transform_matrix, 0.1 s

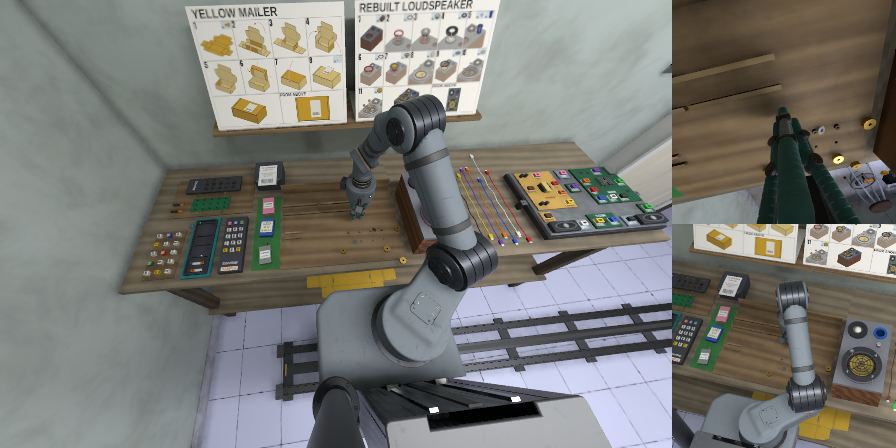R 506 28 861, -1 0 -100, 50 -87 0, 16. Base. Camera 9 163 1616, 52 -5 -85, -10 -100 0
matrix: 0.868 0.497 -0.005 0.506 0.497 -0.868 0.001 0.028 -0.004 -0.003 -1.000 0.861; gripper: 0.016
base: 0.000 0.000 0.000

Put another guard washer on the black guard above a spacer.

matrix: 0.868 0.496 -0.009 0.502 0.496 -0.868 0.001 0.001 -0.007 -0.005 -1.000 0.899; gripper: 0.006
